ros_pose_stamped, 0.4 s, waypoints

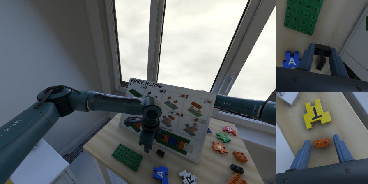R 620 -229 21, 36 35 -87, 70 -71 0, 46. L 367 -30 49, 0 0 -100, 95 -31 0, 30. Base. Camera 120 4 451, 88 4 -48, 4 -100 0
right_pose: {position: {x: 0.6203, y: -0.2290, z: 0.0207}, orientation: {x: -0.893, y: -0.369, z: -0.240, w: 0.097}}
right_gripper: {position: 0.0464}
left_pose: {position: {x: 0.3671, y: -0.0297, z: 0.0490}, orientation: {x: -0.808, y: -0.589, z: -0.001, w: 0.001}}
left_gripper: {position: 0.0304}
base: {forward: 0.0000, left: 0.0000, turn_left: 0.000}

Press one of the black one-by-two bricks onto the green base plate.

right_pose: {position: {x: 0.6201, y: -0.2287, z: 0.0201}, orientation: {x: -0.890, y: -0.373, z: -0.241, w: 0.102}}
left_pose: {position: {x: 0.3640, y: 0.0579, z: 0.0668}, orientation: {x: -0.836, y: -0.549, z: 0.003, w: 0.003}}
left_gripper: {position: 0.0000}
base: {forward: 0.0003, left: -0.0007, turn_left: 0.000}
